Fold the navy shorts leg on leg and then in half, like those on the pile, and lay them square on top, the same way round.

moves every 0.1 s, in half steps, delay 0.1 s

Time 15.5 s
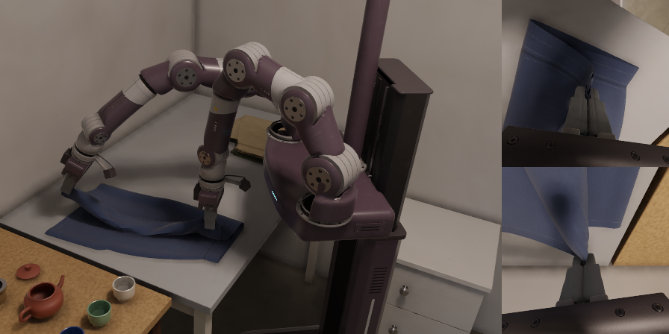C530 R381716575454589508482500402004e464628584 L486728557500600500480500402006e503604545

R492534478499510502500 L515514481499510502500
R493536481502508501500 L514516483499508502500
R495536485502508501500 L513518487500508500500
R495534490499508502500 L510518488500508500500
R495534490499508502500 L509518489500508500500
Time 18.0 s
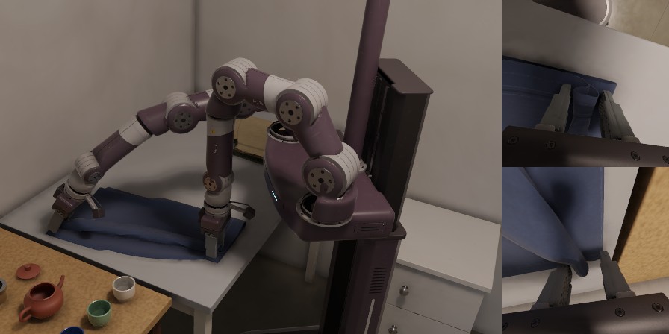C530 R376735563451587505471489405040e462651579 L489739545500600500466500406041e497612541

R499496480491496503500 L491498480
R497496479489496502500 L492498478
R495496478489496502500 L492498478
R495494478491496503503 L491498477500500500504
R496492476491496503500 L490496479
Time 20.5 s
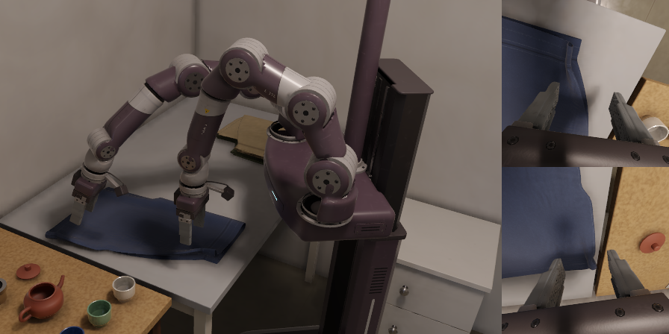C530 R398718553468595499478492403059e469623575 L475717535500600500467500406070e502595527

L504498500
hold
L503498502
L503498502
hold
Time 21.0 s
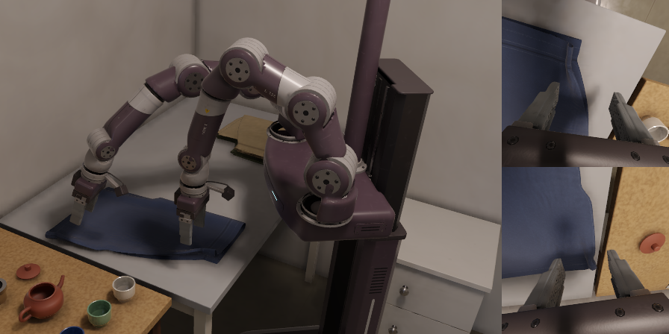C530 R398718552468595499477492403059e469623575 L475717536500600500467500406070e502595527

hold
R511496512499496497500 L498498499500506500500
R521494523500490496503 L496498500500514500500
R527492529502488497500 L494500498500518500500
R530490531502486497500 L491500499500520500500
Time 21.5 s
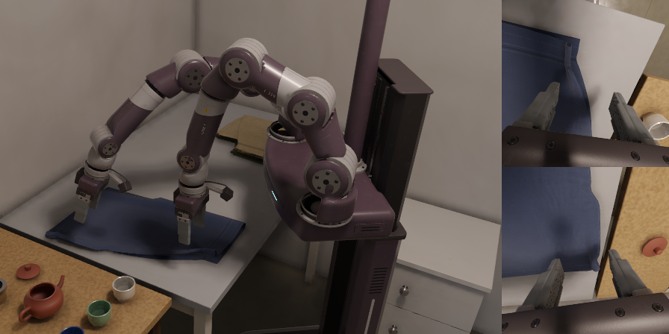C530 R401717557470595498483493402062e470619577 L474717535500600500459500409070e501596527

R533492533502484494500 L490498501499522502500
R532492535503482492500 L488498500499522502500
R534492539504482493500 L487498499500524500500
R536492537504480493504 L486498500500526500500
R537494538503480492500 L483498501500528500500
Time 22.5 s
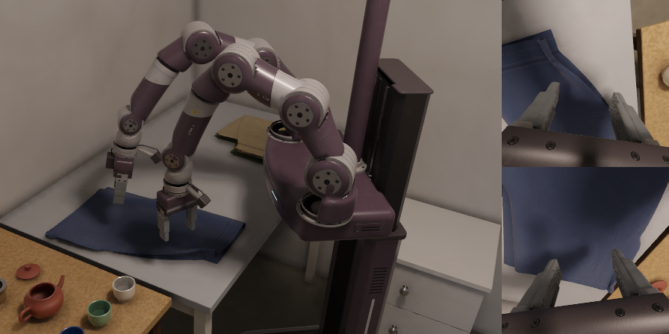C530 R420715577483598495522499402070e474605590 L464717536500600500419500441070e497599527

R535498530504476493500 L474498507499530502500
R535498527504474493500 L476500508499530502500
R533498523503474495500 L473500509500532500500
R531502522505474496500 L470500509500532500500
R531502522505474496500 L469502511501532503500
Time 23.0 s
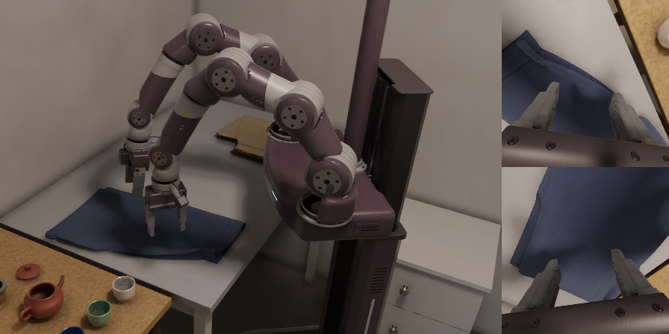C530 R428715583488599495543500410070e476602593 L457718538501600500406500465070e494601528

R531504522503474495500 L468504513501530503500
R529504521503474495500 L466506512500530500500
R529506518503476495500 L465508511500530500500
R527510517505476496500 L464508512499528502500
R525510516504476498500 L464510512499528502500
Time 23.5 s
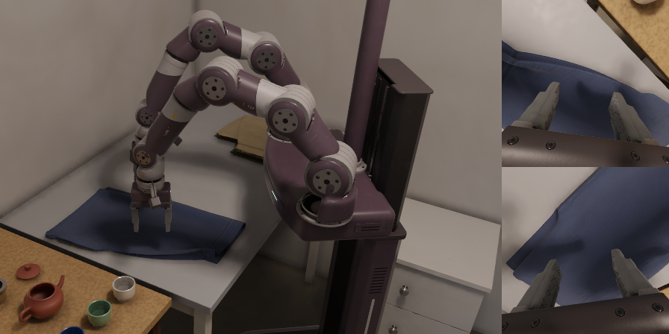C530 R435717589494600496564501423070e477601596 L447720542501600500400501494070e490607529

R525508513502476497500 L464510512502528501500
R523510512502478497500 L464510512502526501500
R521512511504478498500 L464510512501524503500
R519512507504478498500 L465512513499524502500
R517510506502480497500 L466512512500522500500
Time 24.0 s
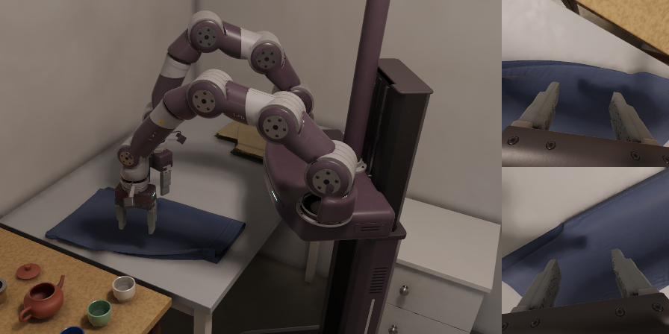C530 R442721593497600498581501441070e477602598 L435724546500600500402500522070e484617532

R517510506502482497500 L467510510502522501500
R515510503501482498500 L469508511501520503500
R513510501501484498500 L472508510499516502500
R513510501501486498500 L473508509502516501500
R509508501501488498500 L478508508502514501500
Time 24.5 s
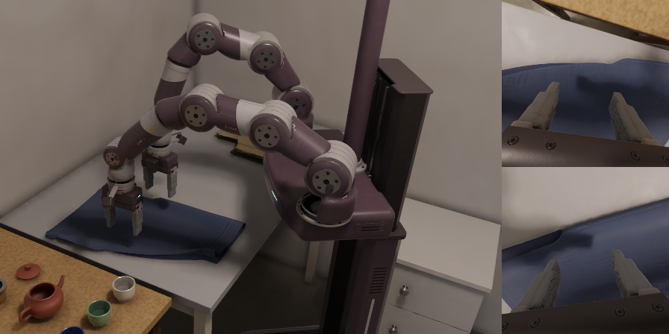C530 R445724594500600499589500455070e476604598 L427727549501600500408501540070e480627533

R506504499 L488502504
R503500499502498501500 L497498501499502502500
hold
hold
hold
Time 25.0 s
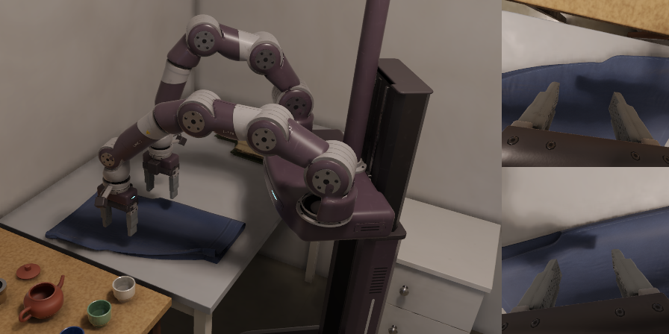C530 R445725595500600500590500457070e476604598 L425727550500600500410500543070e479629534

hold
L501498498
L500498496
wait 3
R503504499 L503504499
R504512498 L503512499
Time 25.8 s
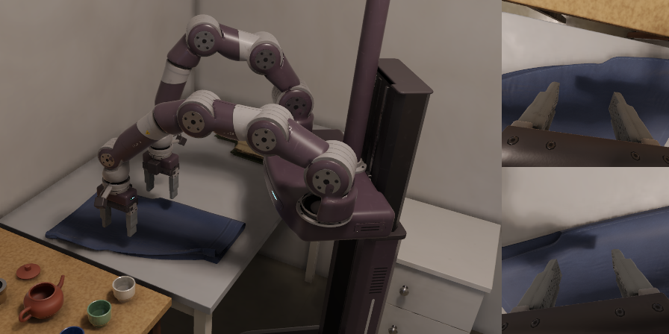C530 R446725595500600500590500457070e476605598 L425728549500600500409500543070e479629533

R504518498 L501516498
R503522499 L501518498
R503526499 L504520498
R503526499 L504522498
R504526500 L504522498
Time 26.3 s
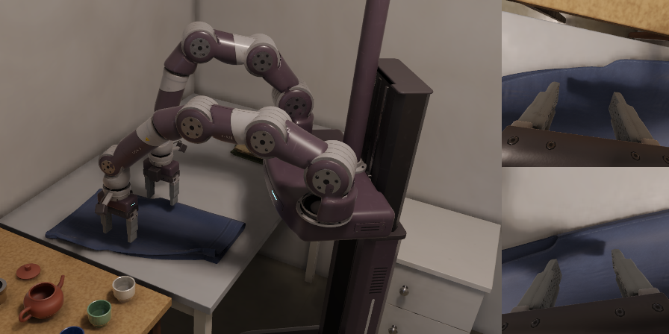C530 R446732594500600500590500457070e473610597 L425734549500600500409500543070e478634534

R504526500 L504522498
R503524499 L502520497
R504522498 L502520497
R506520499 L502516497
R503514499 L503512499
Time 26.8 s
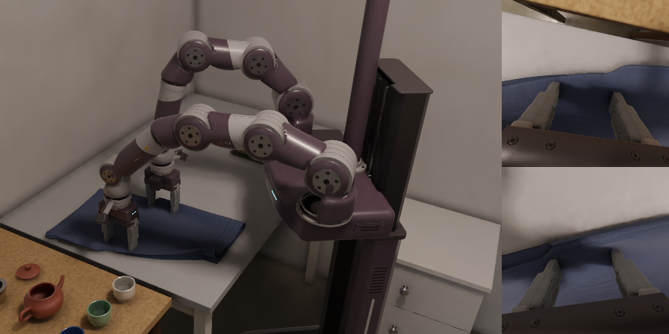C530 R446739595500600500590500457071e470616597 L425740549500600500409500543070e477638534

R503506499 L503506499
R503504499
hold
hold
L501502498
L501506498
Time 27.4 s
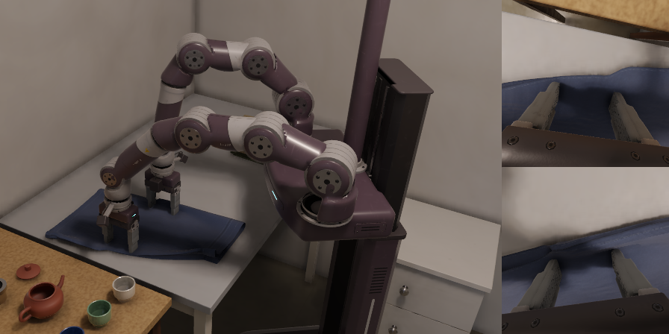C530 R446740595499600500590501457070e470617597 L425741549500600500409500543070e477639534

hold
hold
R503504499499500497494 L503504499500500500495
hold
R503504499500500500500
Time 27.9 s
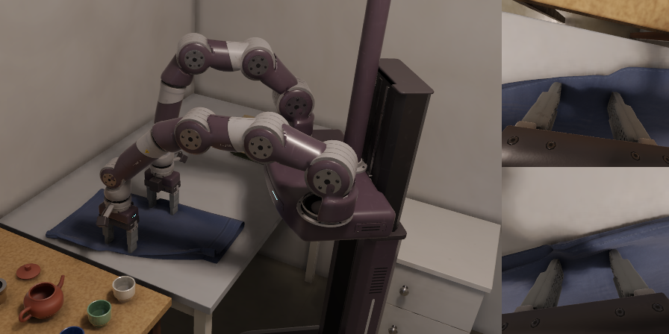C530 R446740595500600500590500457065e470617597 L425741549500600500409500542065e477640534

hold
R504504500500500500494 L503504499500500500493
hold
R503504499499500497493 L503502499500500500494
hold
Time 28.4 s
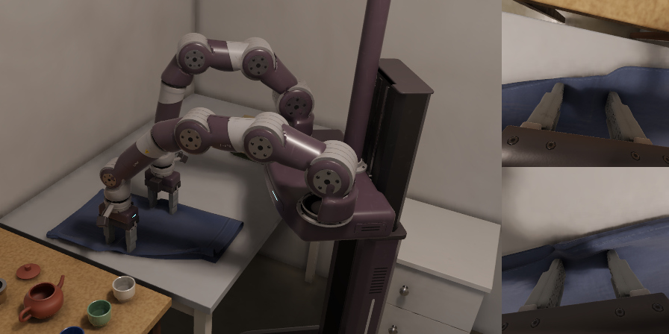C530 R446740595500600500590500457052e470617597 L425741549500600500409500542053e477640534

R503504499500500500500
R504504498500500500494 L503504499500500500494
hold
R504504500
hold
R504504500500500500494 L503504499500500500493
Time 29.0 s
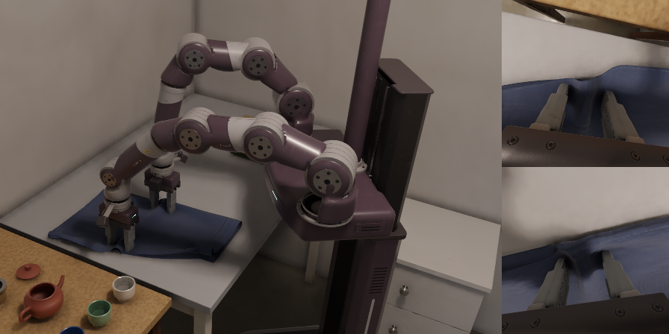C530 R446740594500600500590500457047e470617597 L425741549500600500409500543047e477640534

hold
hold
hold
R503504499501500498493 L504504498500500500494
hold
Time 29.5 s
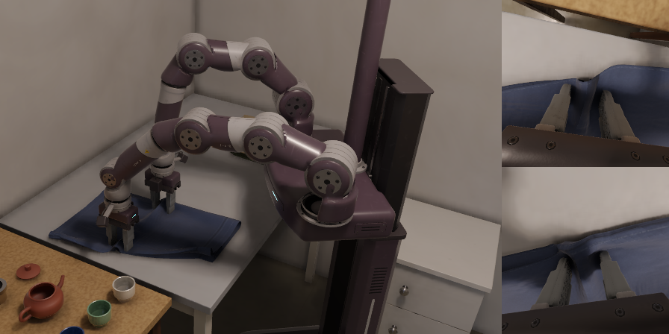C530 R446740595499600500590501457034e470617597 L425741549500600500409500543035e477640534

hold
hold
R503504499500500500494 L503504499500500500494
hold
hold
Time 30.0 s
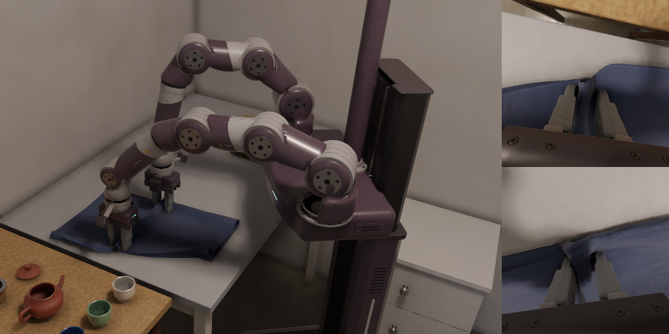C530 R446740594499600500590501457029e470617597 L425741549500600500410500543029e477640534

L504504498
R504504500498500499494 L504504498500500500493
hold
hold
R503504499501500498500
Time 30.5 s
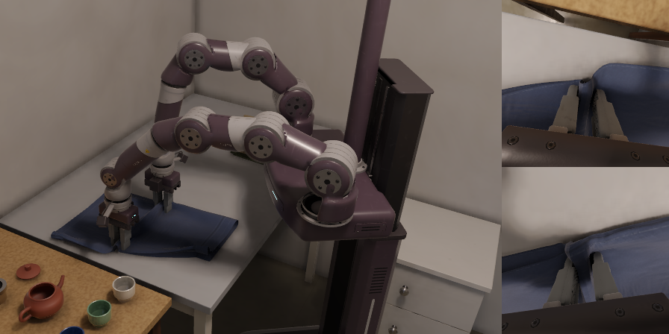C530 R446740595499600499590500457023e470617597 L425741549499600500410499543023e477639533

R503504499501500498493 L503506499501500498493
hold
L504506498
hold
R504504500500500500491 L504506498498500499491
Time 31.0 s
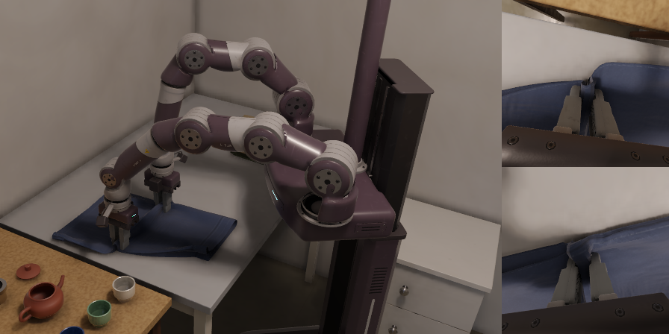C530 R446740594500600500590500457017e470617597 L425741549500600501410500543017e477640533

R504504500500500500491 L503506499498500499492
R504504500501500498494 L503508499500500500495
R506504499501500498494 L503506499500500500495
R506504499500500500495
R504504500500500500495
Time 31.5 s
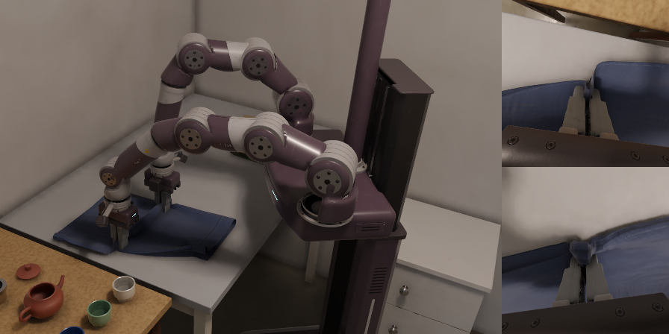C530 R446740594499600500590501457010e470617597 L425740549500600500410500543009e477640534

R504504500501500498495
hold
hold
hold
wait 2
R506496499 L504498498
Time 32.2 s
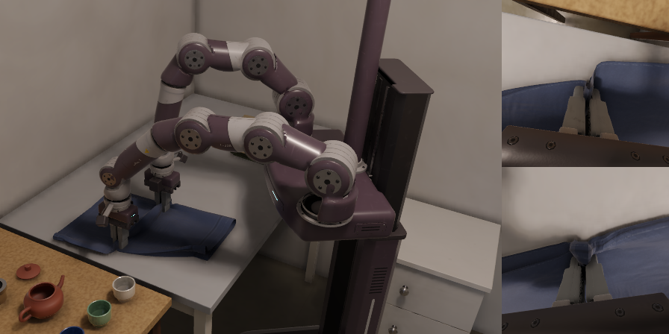C530 R446740594500600500590500457010e470617597 L425740549500600500410500543009e477640534

R506488499 L504490498
R504482498 L504480498
R504474498 L506472499
R504470498 L506468499
R505468496 L504466498
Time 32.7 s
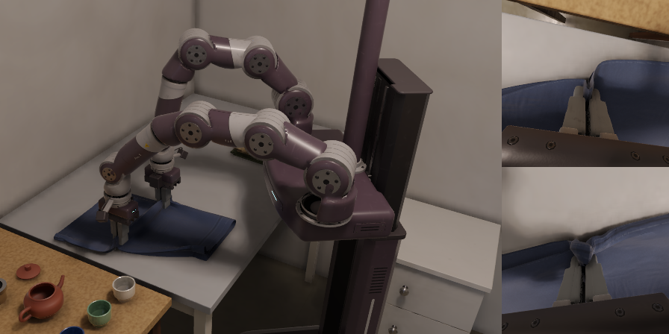C530 R447735594500600500590500457009e472612597 L425735548500600500410500543009e478634533

R505464496 L503462495
R506460494 L503458495
R507456493 L506454494500502500500
R513452491500502500500 L510450492
R515448488 L513446487500502500500
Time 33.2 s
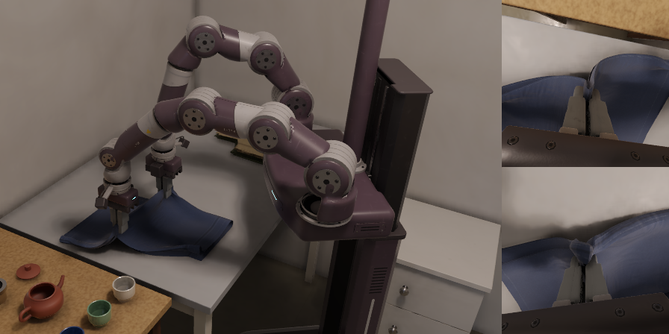C530 R448724593500600500590500457009e478602596 L426724547500600500410500543009e480624532

R520444484498504499500 L517442485500504500500
R525440480 L519440481500504500500
R527438477501504498500 L522438481500504500500
R531438475501506498500 L523438479500504500500
R532438473500506500500 L524438477500504500500
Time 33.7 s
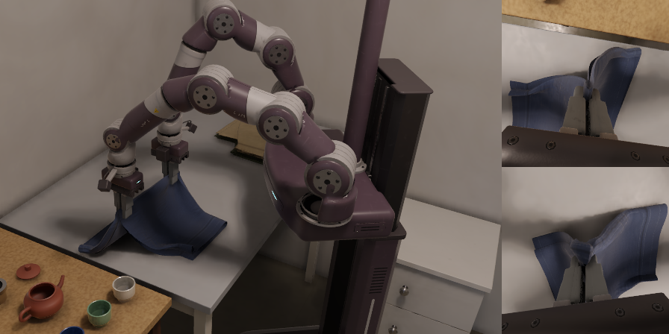C530 R454707587500600500588500453009e490590594 L431708543499600500411499547009e486609528

R533438471500504500500 L526436474499506497500
R537438469498506499500 L527436472499506497500
R540438464498506499500 L531436470500506500500
R543438463501506498500 L532438468500508500500
R545440463501508498500 L533440467498508499500
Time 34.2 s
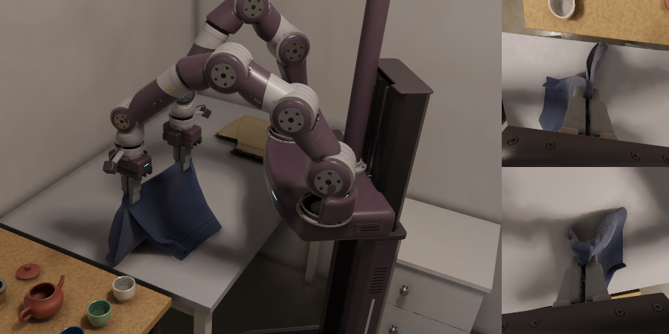C530 R464690578499600500586501449009e506579593 L438691535499600501414499551009e496595523

R545446460499508497500 L536446466498508499500
R544454462498506499500 L535454468500506500500
R544460462498506499500 L532460468500506500500
R544464462501508498500 L532464468498508499500
R541468462501508498500 L532466468499508497500
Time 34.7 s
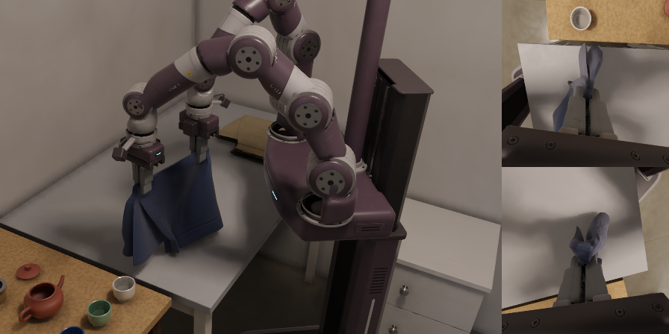C530 R476678568499600500582501443009e520573594 L447678526499600500418499557009e507585518

R541472462498508499500 L534470469499508497500
R543472463498506499500 L534472469500506500500
R542474465498506499500 L533474471500506500500
R539478466499506497500 L530478472498506499500
R536482466501506498500 L528482475498506499500
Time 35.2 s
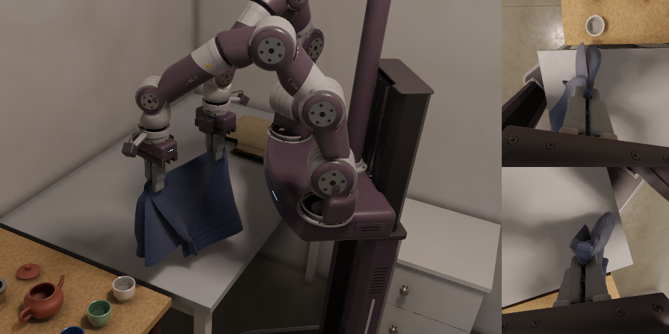C530 R487671558500600500579500438009e527571595 L456671518500600500421500562009e516579514

R535484468500506500500 L526484474500506500500
R533486471498506499500 L525484476500506500500
R532490473498506499500 L526486479500506500500
R530492476500506500500 L524490482498506499500
R526492479 L520492484
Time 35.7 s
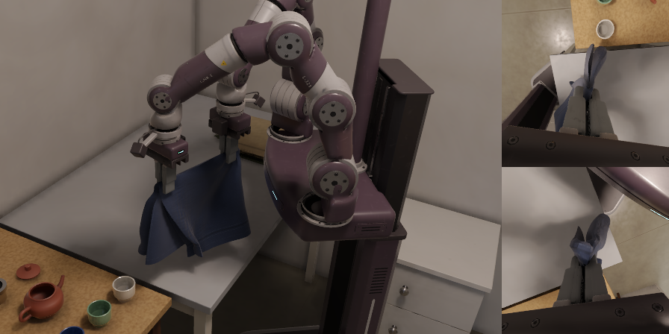C530 R496668550499600500575501434008e530571595 L462668511500600500425500566009e522576511

R515496488 L513496491500502500500
L504498498
R502498501
R502498501500502500500
R502498501
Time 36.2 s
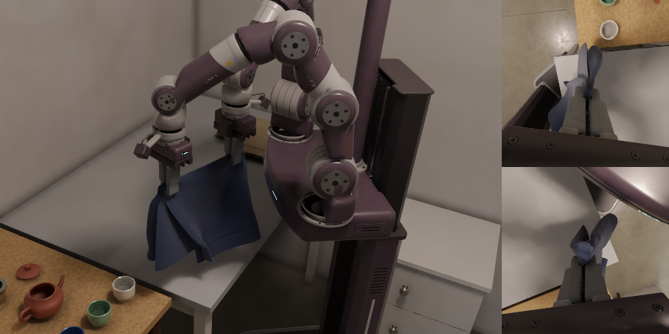C530 R497668548500600500575500434008e530571594 L464668510500600501425500566009e524575511

hold
hold
hold
hold
R501498503 L501496503
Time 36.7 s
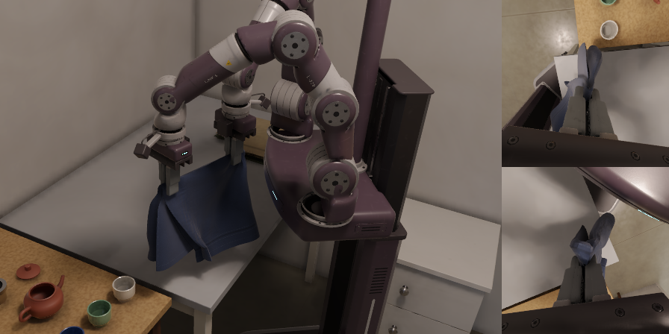C530 R497668548500600500575500433008e530571594 L464668510500600501425500566009e524575511

hold
hold
hold
hold
hold
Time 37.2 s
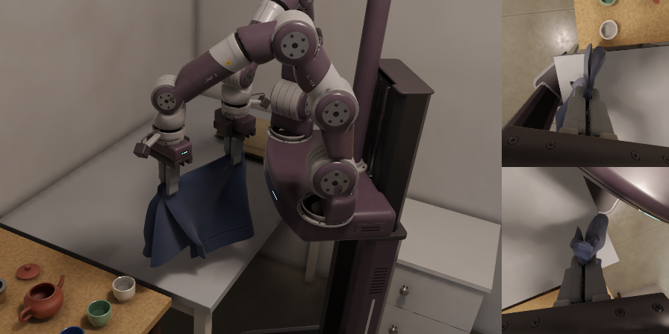C530 R497668548500600500575500433008e530571594 L464668510500600501425500566009e523575511

hold
hold
hold
hold
hold
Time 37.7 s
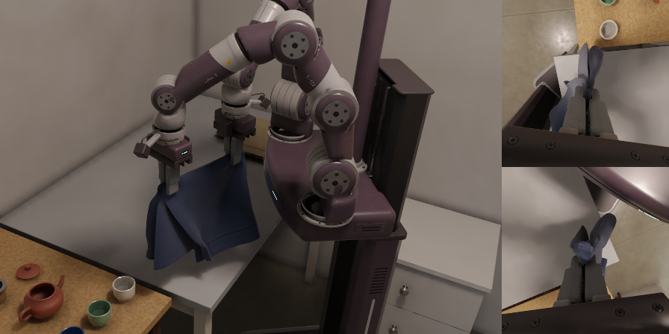C530 R497668548500600500575500433008e530571594 L464668510500600501425500566009e523575511

hold
hold
B500499494
B499496482
B499492467
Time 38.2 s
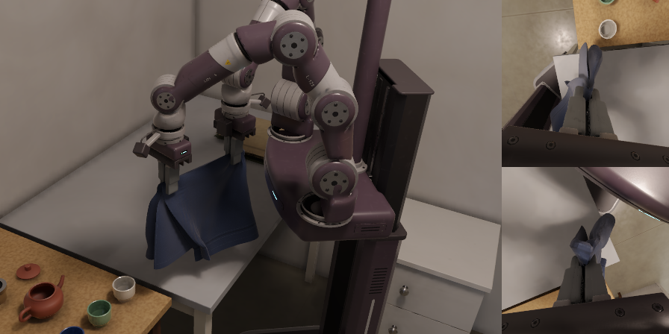C530 R497668550500600500573501432008e531571596 L462668513500600501427500568008e522575512

B499489453
B498486442
B498484435
B498483430
B497484429
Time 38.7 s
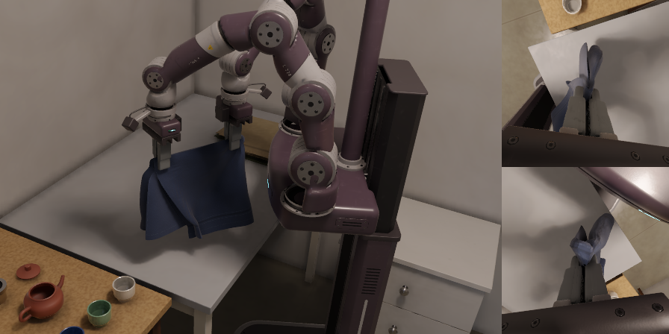C530 R496668572500600500556500417008e540571609 L455668544500600500444500583008e513575530

B497484432
R506498499 B498485438
B498488448
B499491460
B500494474
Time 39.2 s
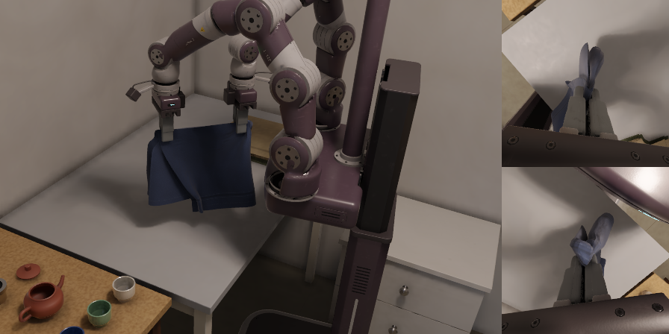C530 R501668593499600500537500407008e552571619 L454668575500600500463500593008e508575548

B500497488
B501499492
B503498486
B505497474
B507495463
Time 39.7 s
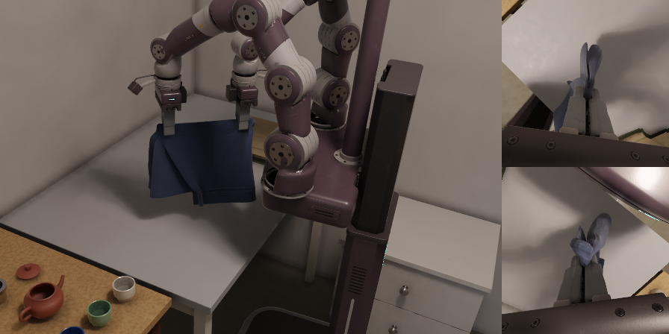C530 R502668598500600501531501405008e554571622 L454668583500600501469500595008e506575553

B510493453
B512492444
B513491436
B514490430
B515489426
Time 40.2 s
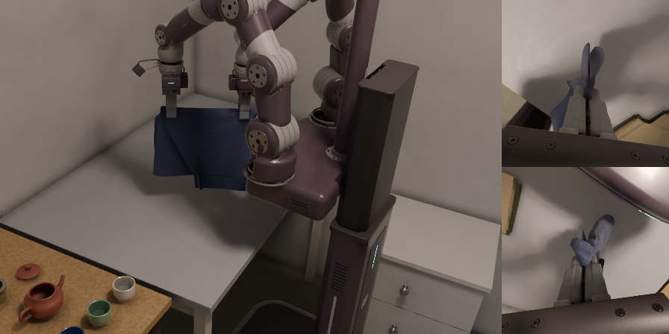C530 R504668618500600500509500400008e560571629 L454668614501600500491500600008e498575573

B515489424
B515489423
B515489424
B514489426
B514490431
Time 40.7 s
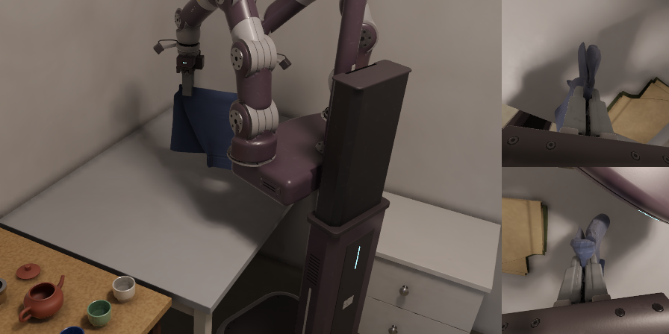C530 R513668642500600500480500402008e570571636 L464668653501600500520500598008e495575601

B513491438
B511492445
B509493453
B507495463
B505497475
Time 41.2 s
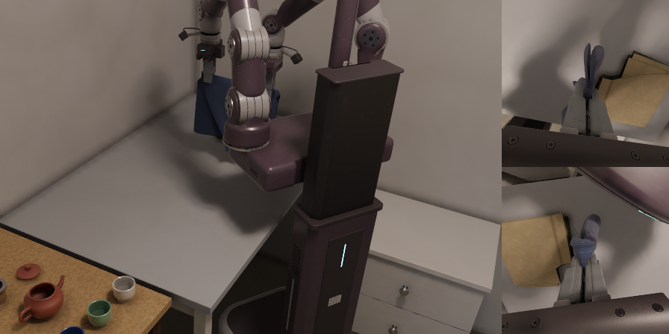C530 R524668657500600500461500408008e578571639 L478668676500600500539500592008e497575619

B503498486
hold
hold
hold
hold
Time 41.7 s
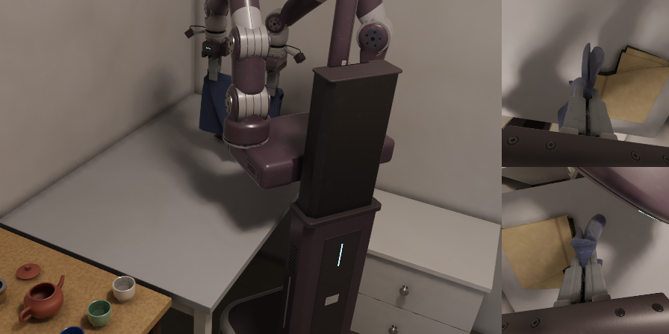C530 R525668658500600500458500409008e579571640 L479668679501600500541500591008e498575622

hold
hold
hold
hold
hold
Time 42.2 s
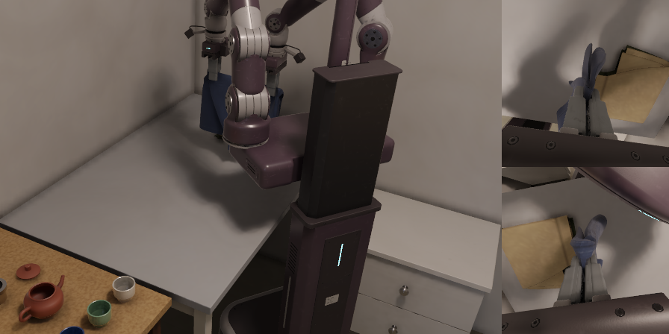C530 R525668658500600500459500409008e579571640 L479668679501600500541500591008e498575622

hold
hold
hold
hold
hold
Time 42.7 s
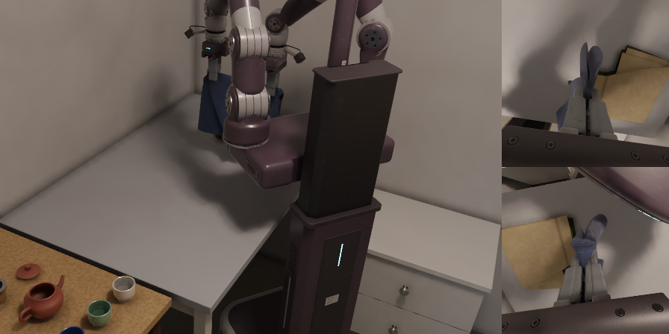C530 R525668658500600500459500409008e579571640 L479668679501600500541500591008e498575622

hold
R503506499 L503506499
R504516500 L503516499
R504520500 L504520500
R506520502 L506520502
